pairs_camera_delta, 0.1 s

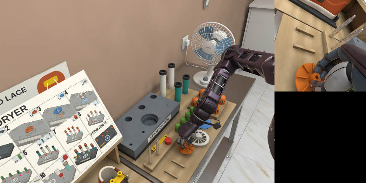R 215 232 933, 8 82 57, -93 27 -26, 10, tips 13 29 104, 19 53 105, 5 51 104, -8 35 48, -18 34 43. Base. Camera 794, -8 -82 -57

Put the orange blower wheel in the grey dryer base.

position x=-26 y=-36 z=+4 rotation rx=+0.4 ry=+4.9 rz=+3.4 grip=-10 thumb thumb_x=+2 thumb_y=+11 thumb_z=-3 index index_x=-1 index_y=-8 index_z=-2 middle middle_x=+0 middle_y=-5 middle_z=-2 ring ring_x=-1 ring_y=+1 ring_z=-1 little little_x=+0 little_y=+1 little_z=-1 | base forward=+0 left=+0 turn_left=+0.0
